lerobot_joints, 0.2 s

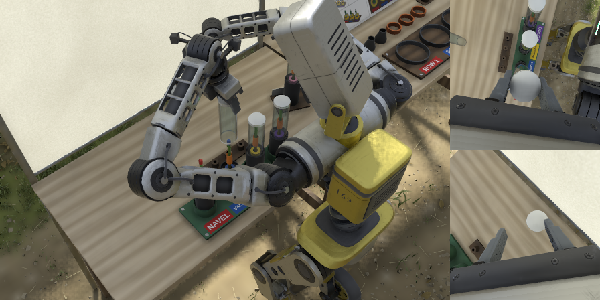R joints 107 2 -109 60 -62 51 -7, 579 100 200, 27 46 -84, 86 -51 0, 68. L joints 146 57 -95 116 -36 97 -21, 263 166 391, 0 -29 -96, -100 0 0, 46. Torso joints 416. Base. Camera -386 707 1261, 49 -39 -78, -65 -76 -3
{"right_j1.pos": 107.2, "right_j2.pos": 2.5, "right_j3.pos": -109.2, "right_j4.pos": 60.4, "right_j5.pos": -62.1, "right_j6.pos": 51.1, "right_j7.pos": -6.9, "right_grip.pos": 62, "left_j1.pos": 146.2, "left_j2.pos": 57.3, "left_j3.pos": -95.4, "left_j4.pos": 116.0, "left_j5.pos": -35.5, "left_j6.pos": 96.5, "left_j7.pos": -21.2, "left_grip.pos": 42, "t1.pos": 416.2, "forward.pos": 0.0, "left.pos": 0.0, "turn_left.pos": 0.0}

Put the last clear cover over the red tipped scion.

{"right_j1.pos": 104.8, "right_j2.pos": -1.4, "right_j3.pos": -111.7, "right_j4.pos": 54.3, "right_j5.pos": -64.1, "right_j6.pos": 47.8, "right_j7.pos": -2.0, "right_grip.pos": 62, "left_j1.pos": 146.1, "left_j2.pos": 57.5, "left_j3.pos": -95.5, "left_j4.pos": 116.2, "left_j5.pos": -35.6, "left_j6.pos": 96.4, "left_j7.pos": -21.2, "left_grip.pos": 39, "t1.pos": 417.0, "forward.pos": -0.2, "left.pos": 0.0, "turn_left.pos": 0.0}
